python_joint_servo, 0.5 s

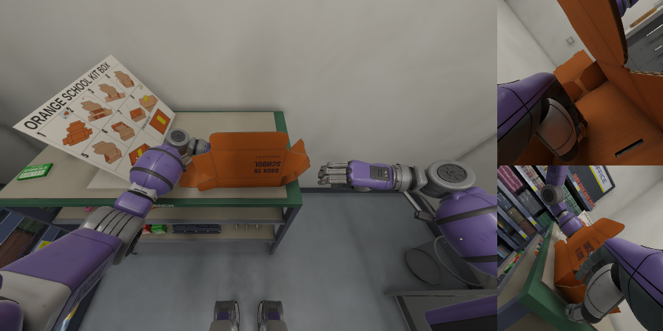R joints 6 52 7 107 118 -66 -94, 378 -233 976, 37 47 -80, 1 86 51, 40, tips 15 19 124, 21 74 125, 4 74 125, -12 75 122. L joints 49 18 -24 67 94 -77 -83, 494 37 899, 2 -51 -86, -2 86 -51, 0, tips 22 -44 81, 17 -50 125, 6 -44 75, -10 -40 66. Torso joints 498. Base. Head 0 52. Camera 123 0 1384, 62 0 -79, 0 -100 0
right.servo_j([0.106, 0.901, 0.117, 1.861, 2.067, -1.152, -1.645])
right.gripper.move(0.040)
right.move_thumb(0.015, 0.019, 0.124)
right.move_index(0.021, 0.074, 0.125)
right.move_middle(0.004, 0.074, 0.125)
right.move_ring(-0.012, 0.075, 0.122)
left.servo_j([0.853, 0.320, -0.417, 1.169, 1.634, -1.345, -1.443])
left.gripper.move(0.000)
left.move_thumb(0.022, -0.044, 0.081)
left.move_index(0.017, -0.050, 0.125)
left.move_middle(0.006, -0.044, 0.075)
left.move_ring(-0.010, -0.040, 0.066)
torso.move(0.498)
base.move(0.000, 0.000, 0.000)
head.move(0.001, 0.907)

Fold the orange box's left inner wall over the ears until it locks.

right.servo_j([0.907, 0.812, -0.388, 1.177, 2.050, -1.603, -1.515])
left.servo_j([0.849, 0.318, -0.423, 1.163, 1.626, -1.343, -1.446])
left.move_index(0.016, -0.053, 0.125)
head.move(0.003, 0.905)
